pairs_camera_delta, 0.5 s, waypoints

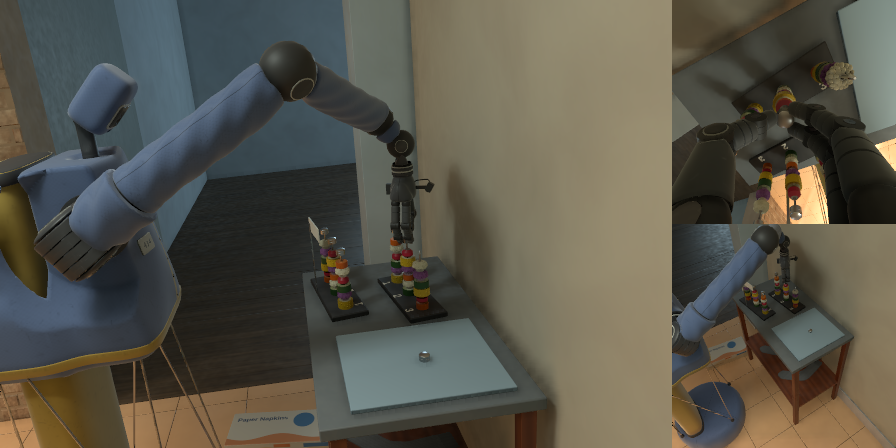R 203 31 1589, 10 95 30, -37 32 -87, 12, tips 0 -20 176, 15 14 177, -15 16 177. Base. Camera 736, -9 -95 -31

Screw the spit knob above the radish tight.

position x=+1 y=+1 z=-1 rotation rx=+5.9 ry=+56.6 rz=+17.9 grip=-12 thumb thumb_x=+0 thumb_y=+15 thumb_z=-6 index index_x=+0 index_y=-10 index_z=-4 middle middle_x=+0 middle_y=-12 middle_z=-5 | base forward=+0 left=+0 turn_left=+0.0
